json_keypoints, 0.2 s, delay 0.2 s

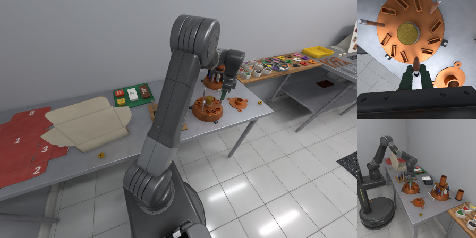R 334 -540 128, 0 0 -100, 71 -71 0, 15. Base. Head -26 49. Camera -99 -37 636, 58 -28 -76, -43 -90 0
{"arm": {"points": [333.5, -540.6, 248.1, 321.1, -527.8, 128.1, 346.0, -552.6, 128.0]}, "base": [0.0, 0.0, 0.000], "head": [-0.450, 0.863]}

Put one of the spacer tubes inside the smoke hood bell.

{"arm": {"points": [333.7, -539.8, 228.2, 322.4, -528.3, 108.2, 345.0, -550.8, 108.2]}}
